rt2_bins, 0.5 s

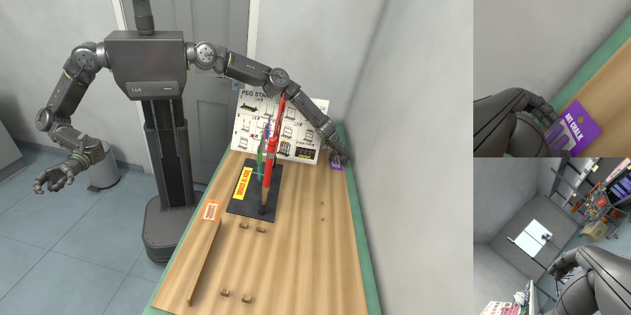R 513 -247 230, 95 31 7, 31 -95 0, 54, tips 12 6 105, 20 73 105, 5 72 105, -8 34 55, -18 32 50. L 293 798 24, -15 6 -99, -39 -92 0, 38, tips 12 -14 105, 19 -66 106, 5 -63 105, -8 -35 47, -18 -35 43. Base. Camera 1071 135 706, -78 17 -60, 19 98 4

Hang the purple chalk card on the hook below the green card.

0 128 128 128 128 128 128 84 128 128 128 128 128 128 128 128 128 128 128 128 128 128 128 128 128 128 128 128 128 106 128 131 128 128 127 128 128 124 128 128 129 133 128 129 132 128 128 128
